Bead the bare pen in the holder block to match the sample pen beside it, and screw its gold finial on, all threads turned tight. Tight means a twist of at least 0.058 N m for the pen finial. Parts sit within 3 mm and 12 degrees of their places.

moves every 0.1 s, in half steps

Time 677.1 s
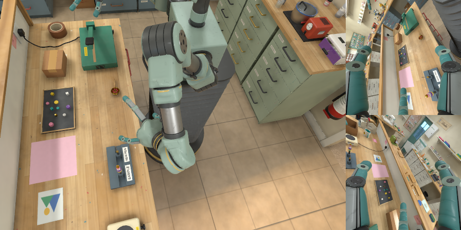C561 R428629431454528416412481543142t500418647i571541647m429541647e447656534 L487662332445548568583541538142t500582647i571459647m429459647e508589346

R503498501 L503498501
B500500503
B499499510
B499499521
B498498532
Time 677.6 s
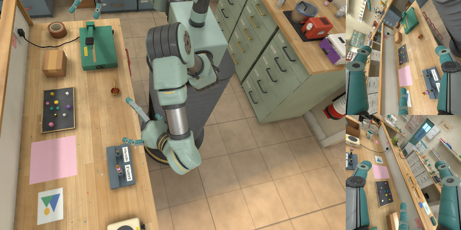C561 R428629427457528414410481539142t500418647i571541647m429541647e444656532 L491662331442549566581541541142t500582647i571459647m429459647e511589345

B497498542
B496497551
B496497560
B496497568
B495496574
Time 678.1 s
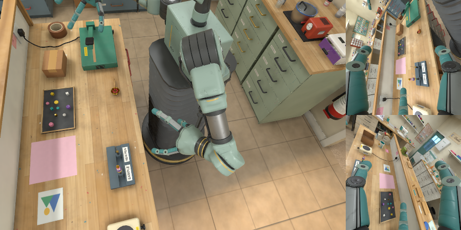C561 R434629405475528407404481520142t500418647i571541647m429541647e430656513 L515662324430548553571541557142t500582647i571459647m429459647e530589341

B495496579
B494495584
B495495586
B494495587
B495496586
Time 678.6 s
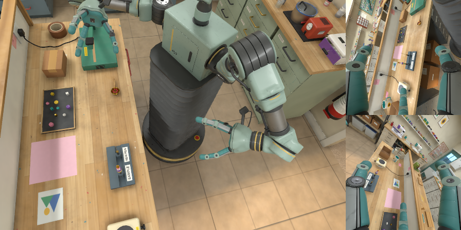C561 R450629376503528404402481491142t500418647i571541647m429541647e415656479 L552662322418548530552541575142t500582647i571459647m429459647e560589343

B494496585
B495495581
B495496577
B495496571
B495497564
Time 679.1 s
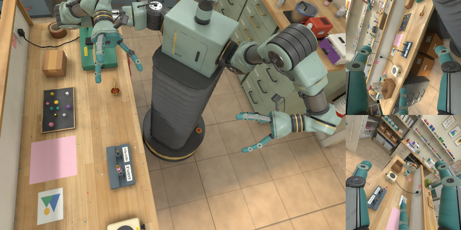C561 R472629355529528408408481465142t500418647i571541647m429541647e410656443 L584662330413548507529541586142t500582647i571459647m429459647e587589353

B496497555
B497498546
B498498536
B499498525
B499499514
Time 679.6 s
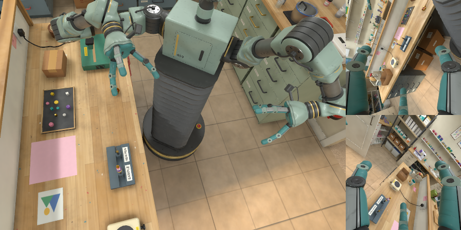C561 R485629347541528413414481453142t500418647i571541647m429541647e412656424 L599662337413548495518541590142t500582647i571459647m429459647e600589362

hold
hold
hold
hold
hold
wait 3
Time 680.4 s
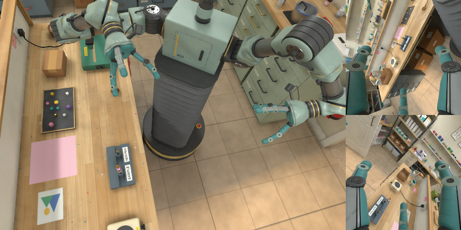C561 R485629347541528413414481453142t500418647i571541647m429541647e412656423 L600662338413548495517541590142t500582647i571459647m429459647e601589362

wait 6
R484510494504504498500t500507500i494496500m506496500
R464526486510510497500t500512500i490494500m510494500
R439546476515516495500t500511500i490494500m510494500
R421560469522520494500t500509499i491495499m509495499
R407570469523524493500t500506500i491495500m509495500
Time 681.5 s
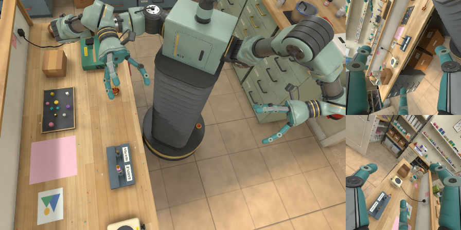C561 R478634344536532413411485458121t500431647i559534647m441534647e411658426 L600662338413548495517541590142t500582647i571459647m429459647e601589362

R401576470526526494500t500505500i490495500m510495500
R397578476526526494500t500506500i490494500m510494500
R398580483526526494500t500507500i490494500m510494500
R399582489526526494500t500508500i490494500m510494500
R398584496527526496500t500508500i490494499m510494499
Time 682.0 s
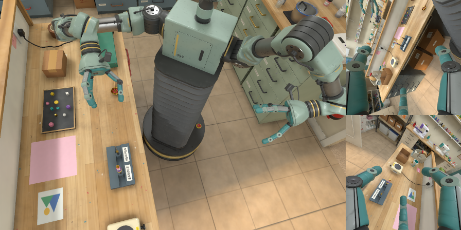C561 R460648339525544414405495470094t500440647i546526647m454526647e408663434 L599662338413548495517541590142t500582647i571459647m429459647e601589362

R398584500527526496500t500508500i490494495m510494495
R399586507527526496500t500508500i490494491m510494491
R402586514527524496500t500509500i489494487m511494487
R403588520528524498500t500511495i490494490m510494490
R404588526528524498500t500512491i491495494m509495494
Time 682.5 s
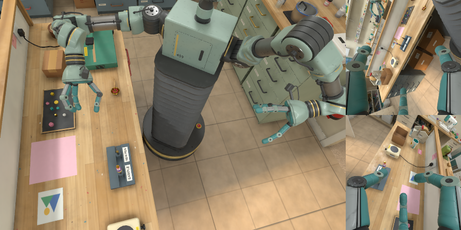C561 R439667340512560421401502487056t500455646i528516634m472516634e406666442 L599662338413548495517541590142t500582647i571459647m429459647e601589362

R407588532526524499500t500512488i491495498m509495498
R409588537526524499500t500513491i495497500m505497500
R412588543526524499500t500510494i496498500m504498500
R414588548526524499500t500507497i497498500m503498500
R417586553526522499500t500505499
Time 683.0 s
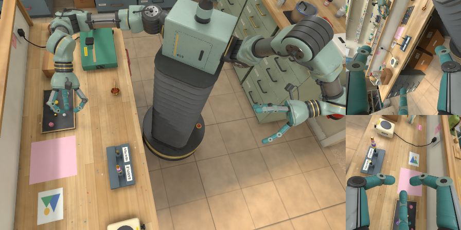C561 R421685347501572431400505503031t500473633i519511633m481511633e405668451 L599662338413548495517541590142t500582647i571459647m429459647e601589362

R419588557525522501500t500504500i498499500m502499500
R421586562525520501500t500504500
R423588566525520501500i498499499m502499499
R427586569525520501500t500505498i495497497m505497497
R431586573525520501500t500501499i498499499m501499499
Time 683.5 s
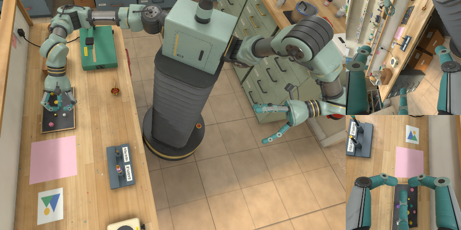C561 R406702359493583444402503517023t500479632i516509632m484509632e405670460 L599662338413548495517541590142t500582647i571459647m429459647e601589362

R432584575523520502500t500503499i496498498m504498498
R435584581523520502500t500500501i503502502m497502502
R435582582522518500500
R439582585522518500500i503502502m497502502
R442582586523518502500
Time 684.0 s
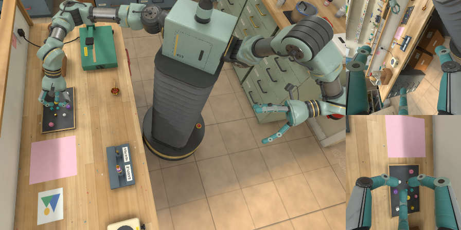C561 R393719373487590459404499529023t500480632i517510632m483510632e405670468 L599662338413548495517541590142t500582647i571459647m429459647e601589362

R446580586523518502500
R450576584521516503500
R459566575519514502500
R468550562514510502500
R480532541
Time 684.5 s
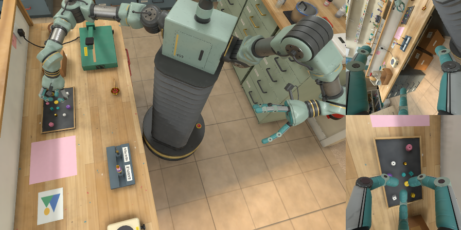C561 R383733389482595473408494538023t500480632i517510632m483510632e406671474 L599662338413548495517541590142t500582647i571459647m429459647e601589362

R489516523505504502500
R498504510503502501500
hold
hold
hold
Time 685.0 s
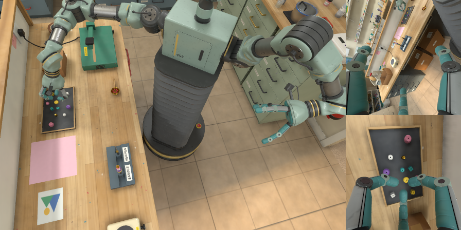C561 R381735392481595475409492540023t500480632i517510632m483510632e406671475 L599662338413548495517541590142t500582647i571459647m429459647e601589362

hold
hold
R504494500
R504492500
hold
R504494500
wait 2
R497510493508500494500
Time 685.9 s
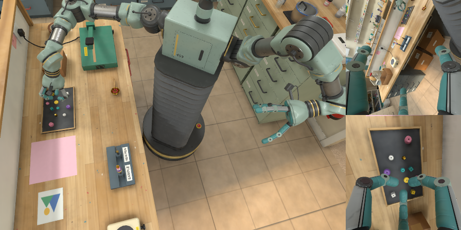C561 R382735391481595475409492540023t500480632i517510632m483510632e406671475 L599662338413548495517541590142t500582647i571459647m429459647e601589362

R489524483518500487500
R485544474528500480500
R483556470534500475500
R488558475534500475500
R492552484532500478500
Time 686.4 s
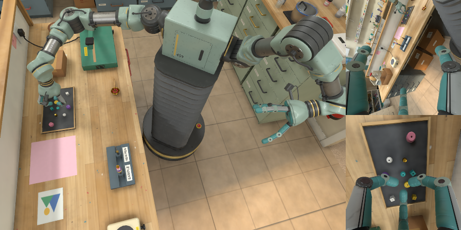C561 R379743388494599491408498539023t500480632i517510632m483510632e406676460 L599662338413548495517541590142t500582647i571459647m429459647e601589362

R498534492522500485500
hold
hold
hold
hold
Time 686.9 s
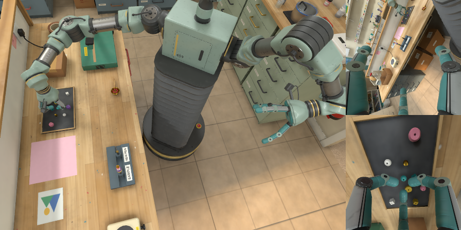C561 R379748387500600500408500539023t500480632i517510632m483510632e406678451 L599662338413548495517541590142t500582647i571459647m429459647e601589362

hold
hold
hold
R504506498
R505518497
